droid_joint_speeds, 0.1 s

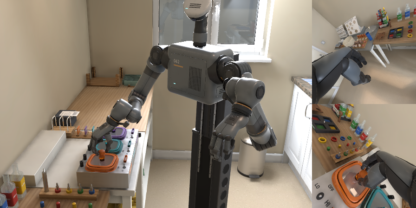R joints 7 31 -39 117 -7 -88 70, 505 -172 1012, 0 0 -100, 91 -41 0, 28, tips 16 25 123, 26 69 125, 6 69 125, -13 42 60. L joints 6 37 29 130 46 -106 7, 456 439 1238, 0 -1 -100, -100 -1 0, 36, tips 17 -20 124, 26 -73 124, 6 -73 124, -13 -40 67. Torso joints 844. Base. Camera 1254 955 1767, -65 -67 -36, -72 69 1

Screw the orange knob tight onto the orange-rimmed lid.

[0.06, 0.77, 0.15, 0.16, 1.39, 1.16, -1.69, 0.65, 0.002, -0.015, 0.000, 0.002, 0.017, 0.000, 0.000, 0.016, 0.000, 0.000, 0.000, 0.000, 0.01, 0.01, 0.01, -0.10, 0.01, 0.05, -0.05, 0.62, 0.000, 0.000, 0.000, 0.000, 0.000, 0.000, 0.000, 0.000, 0.000, 0.000, 0.000, 0.000, 0.000, 0.000, 0.000, 0.00]
